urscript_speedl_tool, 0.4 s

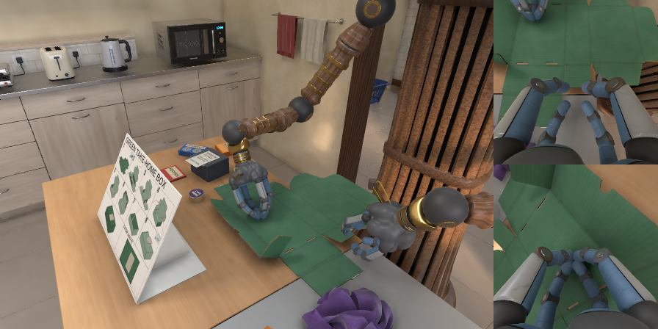R 35 671 836, 29 83 -47, -45 55 70, 2, tips 0 -17 178, 12 -6 176, 0 4 171, -12 -6 176. L 305 627 679, -35 77 54, 30 -45 84, 40, tips 0 30 179, 30 0 179, 0 -30 179, -30 0 178. Base. Camera 1487, -1 50 87, 100 1 0

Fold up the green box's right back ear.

speedl(in_tool([0.000, 0.000, 0.000, 0.00, 0.00, 0.00]), a=5) # right
rq_move(246) # right
set_thumb([0.000, 0.000, 0.000]) # right
set_index([0.000, 0.000, 0.000]) # right
set_middle([0.000, 0.000, 0.000]) # right
set_ring([0.000, 0.000, 0.000]) # right
speedl(in_tool([0.019, 0.019, 0.112, 0.00, 0.00, 0.00]), a=5) # left
rq_move(203) # left
set_thumb([0.000, 0.000, 0.000]) # left
set_index([0.000, 0.000, 0.000]) # left
set_middle([0.000, 0.000, 0.000]) # left
set_ring([0.000, 0.000, 0.000]) # left
set_base([0.000, 0.000, 0.000])
